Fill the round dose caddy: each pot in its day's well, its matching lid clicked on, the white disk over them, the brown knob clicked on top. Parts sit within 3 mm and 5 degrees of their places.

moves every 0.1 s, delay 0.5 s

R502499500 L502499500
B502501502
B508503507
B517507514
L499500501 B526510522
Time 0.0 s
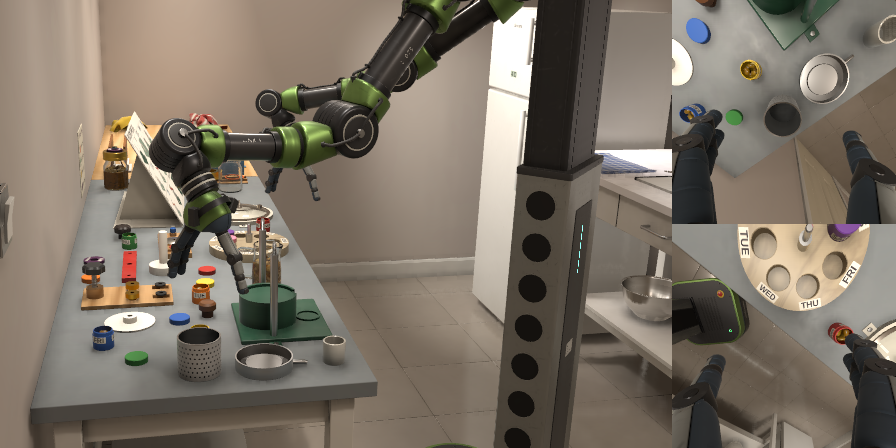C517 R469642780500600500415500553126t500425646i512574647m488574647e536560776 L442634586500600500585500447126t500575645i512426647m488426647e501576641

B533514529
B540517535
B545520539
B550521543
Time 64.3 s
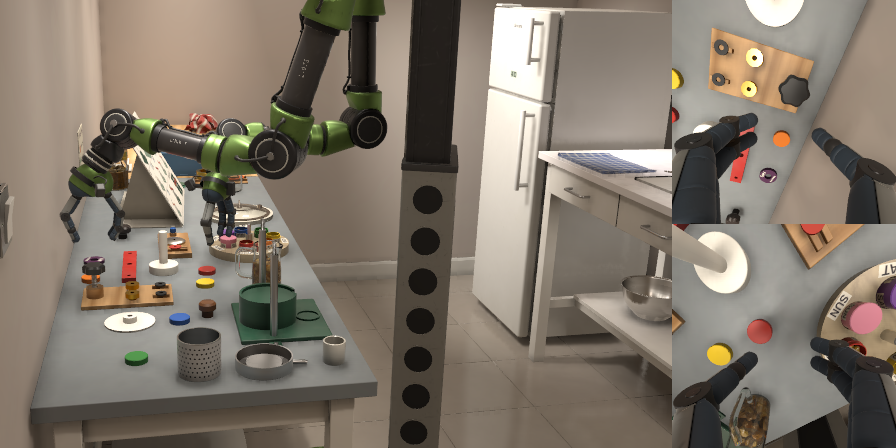C517 R424656715500600501537499593058t500462645i512537647m488537647e511595763 L369641669501600501411502455059t500539645i512464647m488463647e468592658

hold
hold
hold
hold
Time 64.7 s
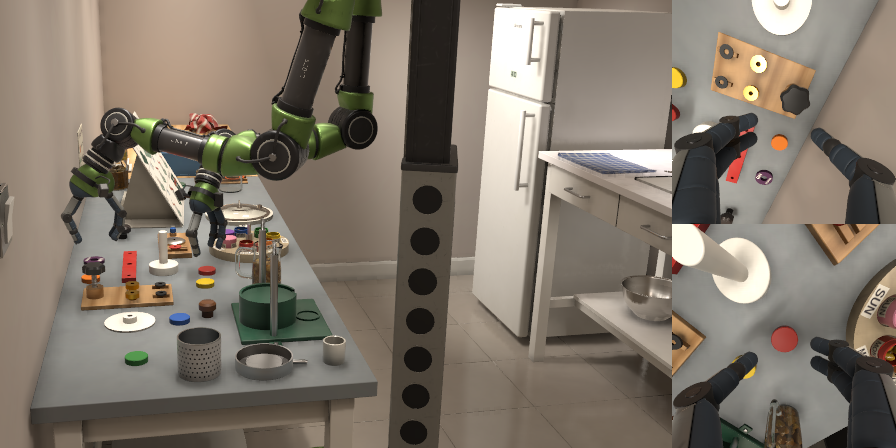C517 R421660710500600500543500590058t500462645i512537647m488537647e507595762 L369641668501600502412502453058t500539645i512464647m488463647e469592658

R502499502 L502500501
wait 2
L501499501
hold
R501500500
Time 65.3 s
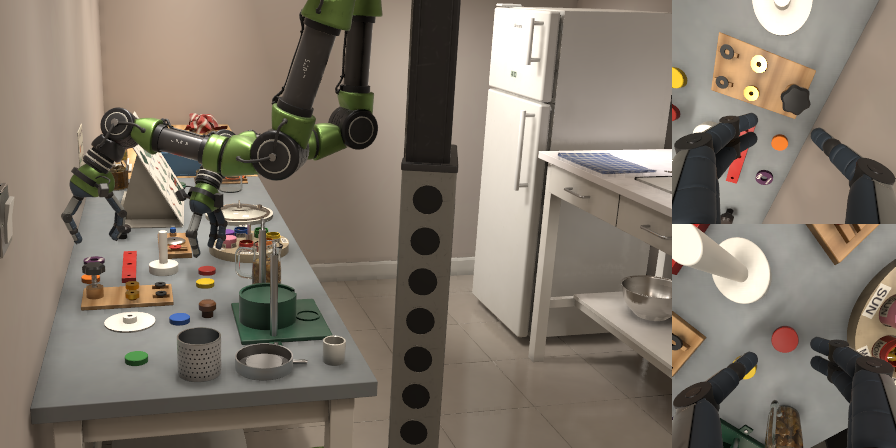C517 R421660711500600500543500590058t500462645i512537647m488537647e508595762 L369641669502600501412502453058t500539645i512464647m488463647e469592658

hold
R501502500t500504500i500496500m500496500
R501513499500500499500t500506499i500495499
R502527498501500499500t500503500i500497500m500497500
R502535498t500507499i500494499m500494499
R502535498501500499500t500513497i500489498m500489498
R501526499t500504500i500495500m500495500
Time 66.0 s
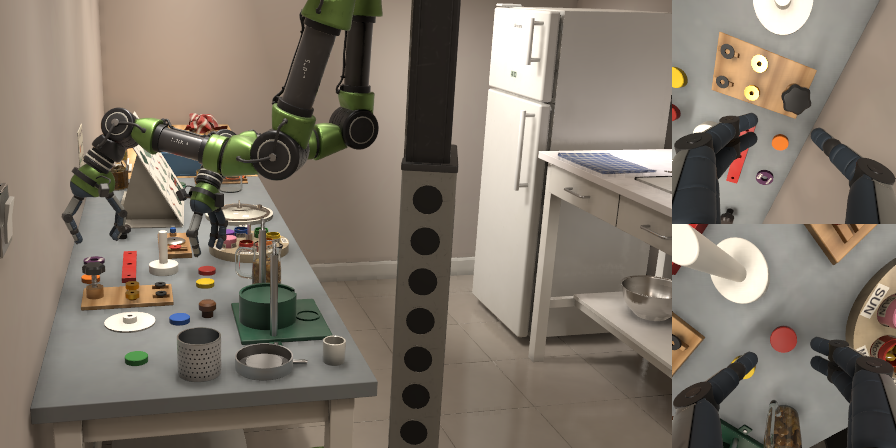C517 R422660711500600500543500590058t500462645i512537647m488537647e508595762 L370641669502600501412502453058t500539645i512464647m488463647e469592658

Rt500502501i500496501m500496501
R501507500t500501502i500497501m500497501
Rt500498501i500501500
Rt500501500i500499500m500499500
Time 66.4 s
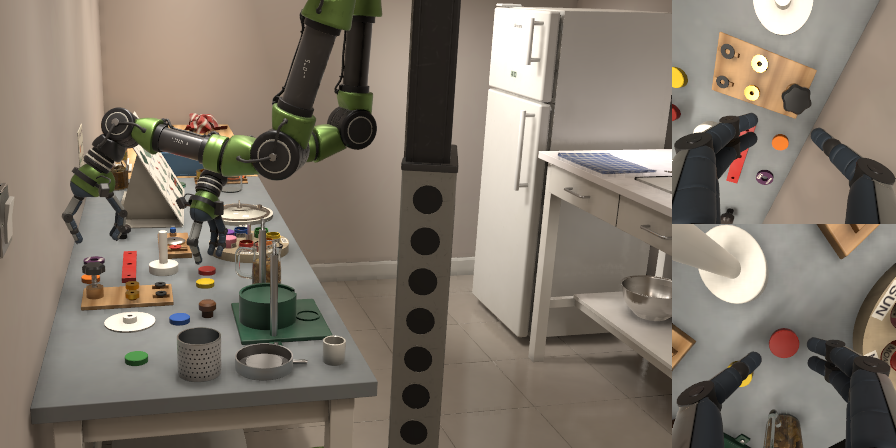C517 R422667710501600501543499590046t500469645i512531646m488531646e506595761 L370641669502600501412502453058t500539645i512464647m488463647e469592658

Rt500509497i500492498m500492498
Rt500519494i500484496m500485496
Rt500524491i500481494m500481494
hold
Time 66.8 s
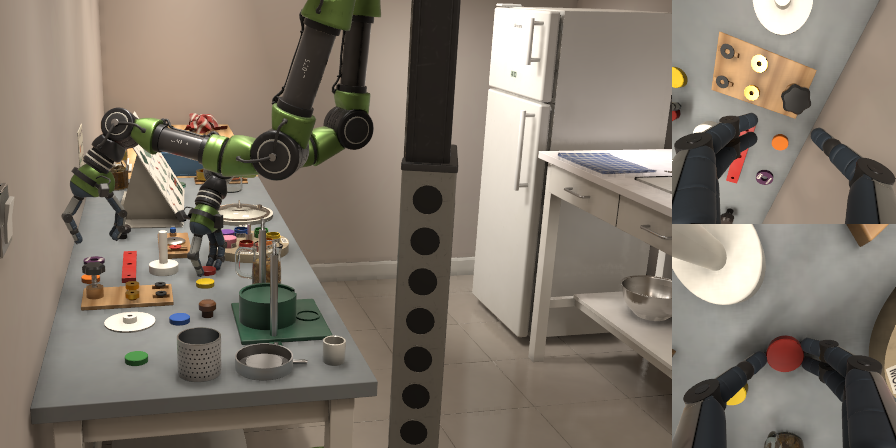C517 R422672710501600501543499590036t500473645i512526647m488526647e505595761 L370641669502600501412502453058t500539645i512464647m488463647e469592658

Ri500481494m500481493
hold
Rm500481494
R501499501
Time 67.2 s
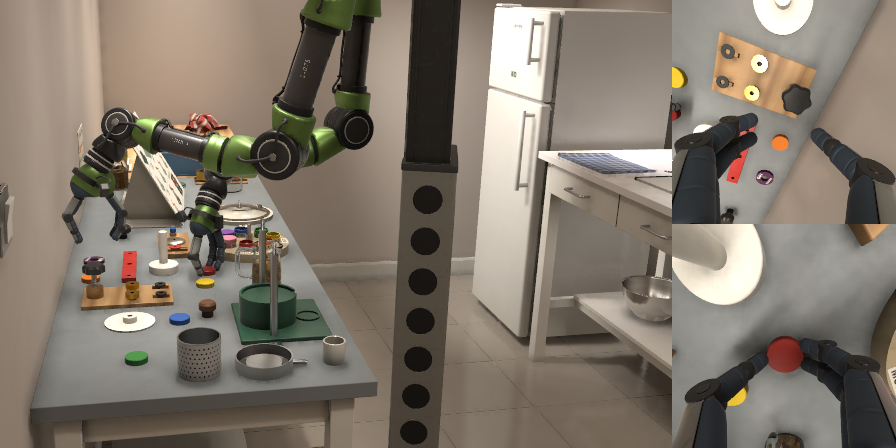C517 R422673710501600501543499590033t500475644i512525646m488525646e505595761 L370641669502600501412502453058t500539645i512464647m488463647e469592658

R502490501500499500500
R502478502500497500500
R505462507500493501500
R510451515500488501500
R519451529500485500500
R528458542500482500500
R535470553499481500500
